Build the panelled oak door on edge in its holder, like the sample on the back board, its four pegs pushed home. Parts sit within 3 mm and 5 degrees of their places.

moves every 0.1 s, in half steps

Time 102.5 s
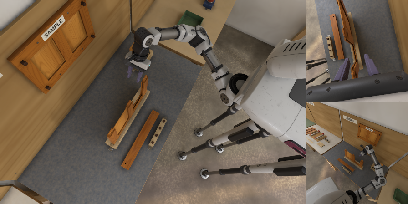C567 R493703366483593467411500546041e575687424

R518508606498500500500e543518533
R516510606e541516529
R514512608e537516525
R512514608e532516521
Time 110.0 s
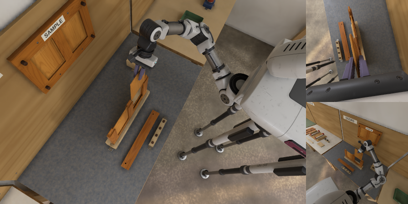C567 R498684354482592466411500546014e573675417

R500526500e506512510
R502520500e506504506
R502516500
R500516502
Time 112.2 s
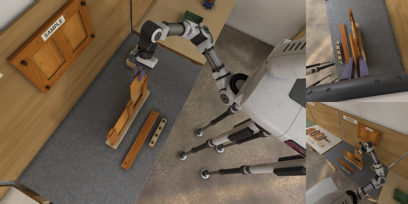C567 R498686354480590461411500546013e574679420

R500514500
hold
hold
hold
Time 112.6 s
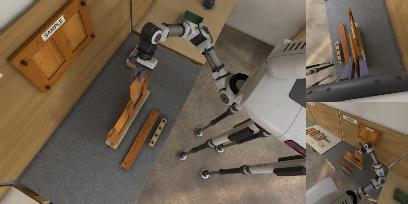C567 R498688354480590461411500546013e575681421

hold
hold
R500520500e506506506
R500540500e508516512
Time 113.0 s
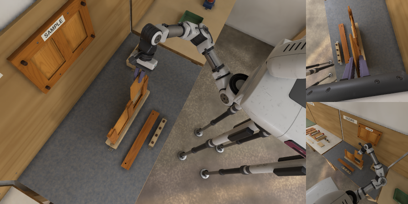C567 R498691354479590461411500546014e575681421

R500560500e506530516
R500568500e506538518
R500574500e508540518
R502574500e508536516
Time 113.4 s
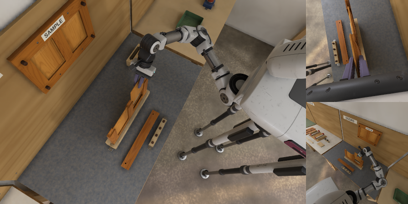C567 R498705354479590461411500546014e577688425

R500572500
R500572500
R500572500
R500566498e506534510
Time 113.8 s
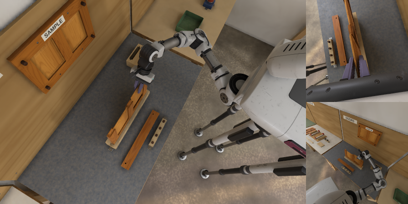C567 R497718354479590461411500547014e578697428

R502552498e506526508
R502534500e506516506
R502524500e504512504
R500518500e502508502
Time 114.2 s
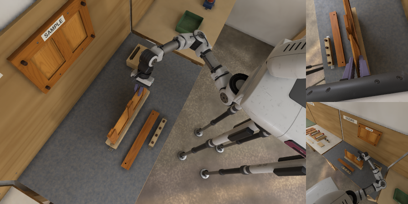C567 R498728353479590461411500546014e579701429

R500512500
R500504500
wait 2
R500500500500500500522
hold
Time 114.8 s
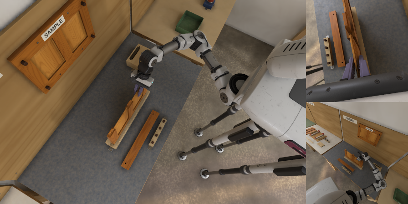C567 R498728354479590461411500546013e579701429

hold
hold
hold
hold
hold
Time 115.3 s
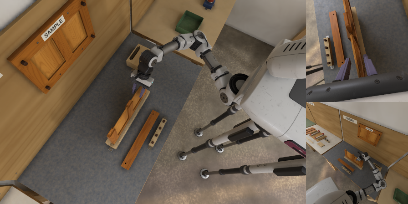C567 R498728353479590461411500547036e579701429

hold
R500480500
R502456500
R504428496
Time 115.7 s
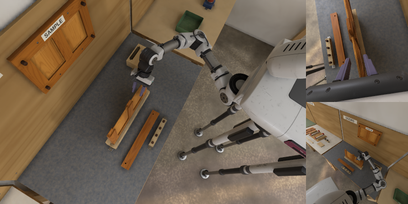C567 R498723353479590461411500546036e578699429

R508412490500500498531e492450486
R523410470502500498500e492438482
R539424449504500498500e492442480
R550454425504500498500e488452478
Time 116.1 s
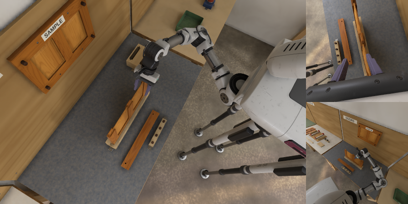C567 R502707348480590462411500547051e577688425

R548486413504500498500e483464476
R542522409504500498500e476482477
R534552413502500498500e470498477
R524572423502500496500e468506479
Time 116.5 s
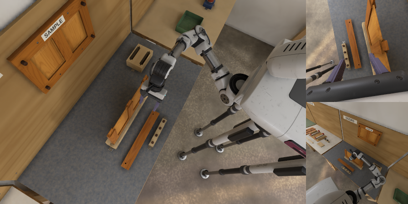C567 R512712328481592465412500547067e572684421

R516584432e466512477
R509592440502498498500e466518479
R503596448502498498500e464524477
R499600456502500498500e464528477
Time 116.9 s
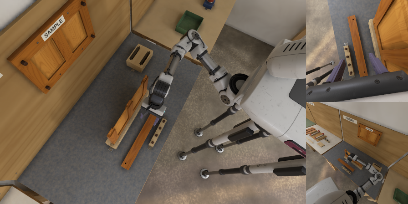C567 R513731316483593467411501546067e565687416

R495604460502500498500e463534475
R491604466e466538479
R489604472502500500500e467540475
R486604478504500498500e468544477
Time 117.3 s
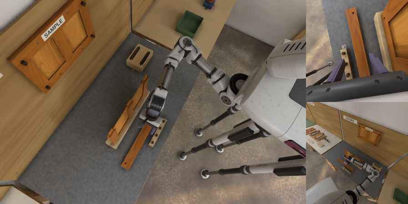C567 R512753309484594469411501546067e558694411

R484598482e471544475
R484578488e480536484
R488556494502500500500
R494528498
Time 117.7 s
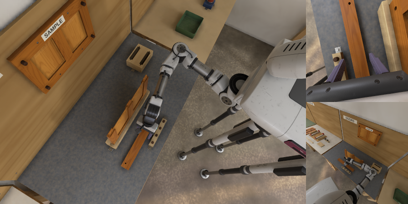C567 R509768307485594470411501546067e553702407

R498510498
R500500500
hold
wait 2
R496514496
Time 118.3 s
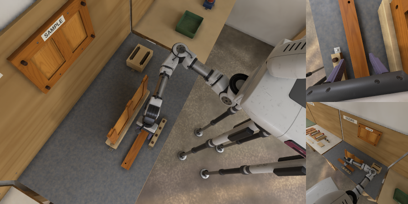C567 R509768306485594470411500546067e553703407

R492530490
R492542486
R492542488
R492538488e490512488
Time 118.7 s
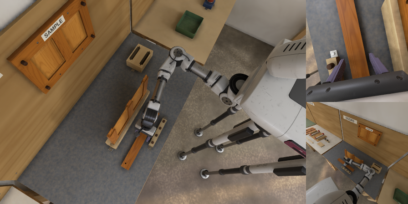C567 R507777304485594470411501546067e551707404

R494532490e492508490
R496518494e496506496
hold
hold
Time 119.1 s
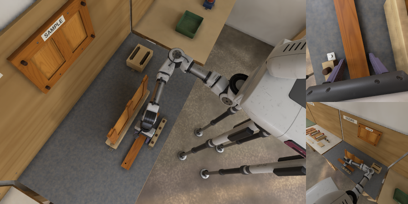C567 R506780303485594470411500546067e550709403

R500500500500500500460
R500500500500500500460
R500500500500500500460
hold
hold
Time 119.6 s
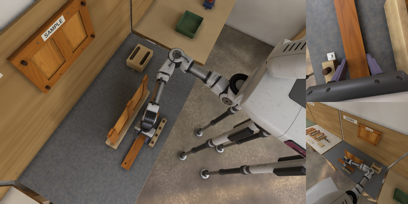C567 R506780303485594470411501546050e550709403

R500500500500500500460
R500500500500500500490
R500500500500500500490
R500500500500500500490
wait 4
R500480500
R502458504
R508430514
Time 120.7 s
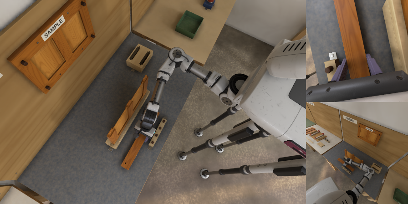C567 R506776303485594470411500546050e550707403

R517412524e525452529
R523402535e533442533
R527402541
R525404547500500500500
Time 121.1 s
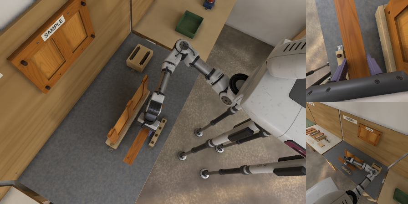C567 R511757310485594470411500546050e557697410

R521404550
R517406554e549462537
R515408558e551462535
R511410562e551468533
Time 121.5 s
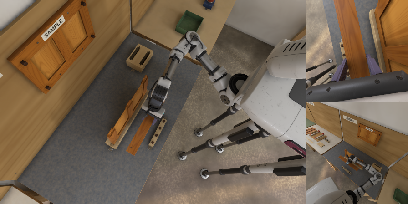C567 R515738321485594470411500546050e567689418

R507410566500502500500e549476531
R502414570e547482529
R498418574e545486527
R494422580e544486523
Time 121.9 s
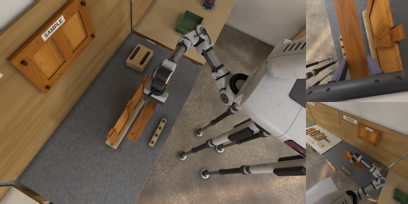C567 R516720335484594470411500547050e576685424

R492426584e542488521
R490432586e538492519
R488440590e536494517
R486448596e534494515
